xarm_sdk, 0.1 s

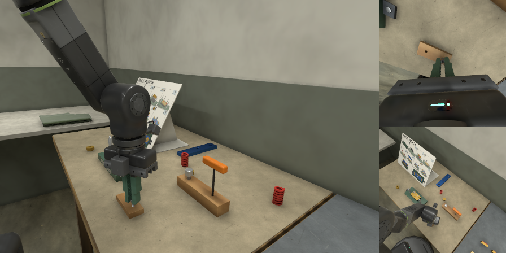R 388 128 40, 0 0 -100, 69 -73 0, 9. Base. Camera 330 -331 342, 38 88 -28, 92 -39 2
arm.set_servo_cartesian([388.2, 127.8, 39.5, 180.0, 0.2, 43.2])
arm.set_gripper_position(68)
base.move(0.0, 0.0, 0.0)

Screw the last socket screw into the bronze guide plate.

arm.set_servo_cartesian([388.9, 128.0, 45.5, 180.0, 0.1, 43.2])
arm.set_gripper_position(0)
base.move(0.0, -0.1, 0.0)
